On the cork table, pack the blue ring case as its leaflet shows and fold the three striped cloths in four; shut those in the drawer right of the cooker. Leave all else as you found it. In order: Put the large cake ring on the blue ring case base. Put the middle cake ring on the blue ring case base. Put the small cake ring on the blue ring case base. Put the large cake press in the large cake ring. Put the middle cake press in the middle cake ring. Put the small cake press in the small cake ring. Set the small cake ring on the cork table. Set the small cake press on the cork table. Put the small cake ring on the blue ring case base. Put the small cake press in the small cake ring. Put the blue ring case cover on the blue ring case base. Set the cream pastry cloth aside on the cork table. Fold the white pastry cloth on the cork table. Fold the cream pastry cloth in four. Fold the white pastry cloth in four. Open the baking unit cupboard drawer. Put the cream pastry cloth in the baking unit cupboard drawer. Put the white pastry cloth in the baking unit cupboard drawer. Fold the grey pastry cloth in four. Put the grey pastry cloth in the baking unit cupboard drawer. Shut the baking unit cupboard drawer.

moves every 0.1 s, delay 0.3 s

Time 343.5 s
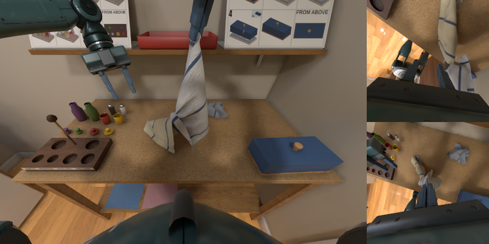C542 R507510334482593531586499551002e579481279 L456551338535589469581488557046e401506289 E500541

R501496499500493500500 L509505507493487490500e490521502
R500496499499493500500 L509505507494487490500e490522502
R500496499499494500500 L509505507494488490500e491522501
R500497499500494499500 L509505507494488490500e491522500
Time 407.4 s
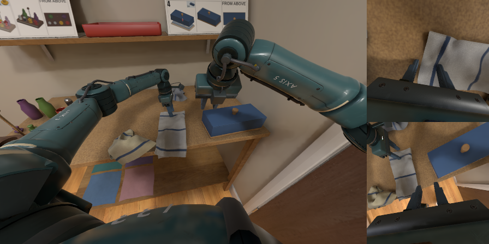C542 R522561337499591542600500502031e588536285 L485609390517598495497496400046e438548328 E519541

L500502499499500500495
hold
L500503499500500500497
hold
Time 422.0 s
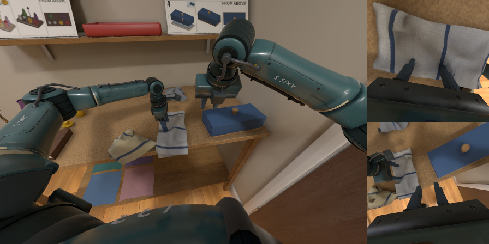C542 R522561337499591542600500502031e588536285 L480609363514599500503500400063e411547319 E519541

L500499496500496500500
L500496497
L501493499500499500500
L501491502
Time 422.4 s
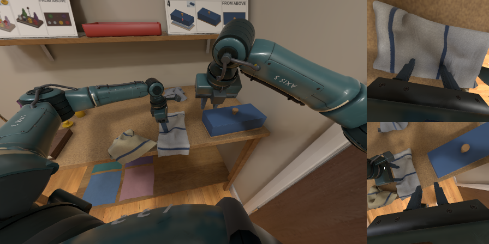C542 R522561337499591542600500502031e588536285 L480609360514599501509500400063e410547319 E519541

L501491505
L502493510499501499500
L503495516499503499503
L504496520499504499500
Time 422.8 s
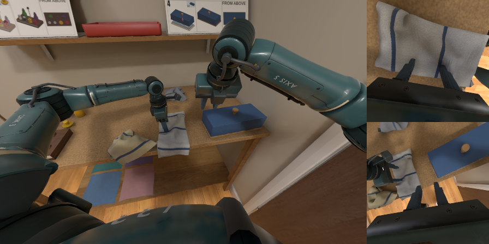C542 R522561337499591542600500502031e588536285 L481606361513599502510500401063e410546319 E519541

L505496523499504499500
L505497524498503499500
L504497524498503499500e521498509
L504497523499504499500e520497508
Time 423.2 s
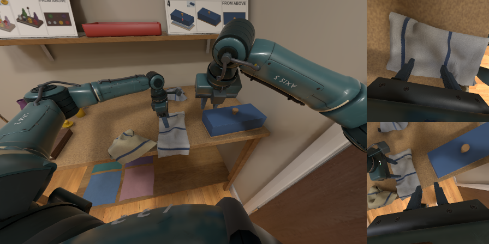C542 R522561337499591542600500502031e588536285 L482604368515599499506498400066e416546322 E519541

L505497523499504499504e523498508
L504498521499503499500e523500508
L503498518499503499500e520497506
L502499513e515500504
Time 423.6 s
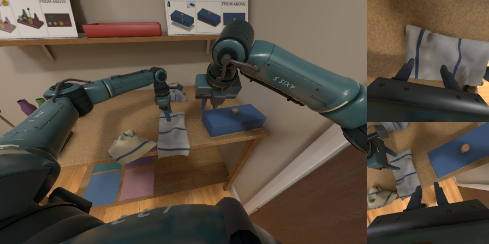C542 R522561337499591542600500502031e588536285 L484602378516599496501496400066e425545325 E519541

L502499508e510500503
L501500504
hold
hold
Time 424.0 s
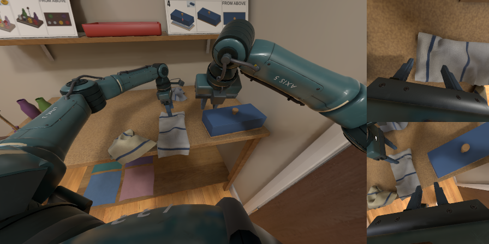C542 R522561337499591542600500502031e588536285 L485601385517598494497495400070e431545327 E519541

hold
L500504501500498500497
L500508502500497501495
L501510502500496501500
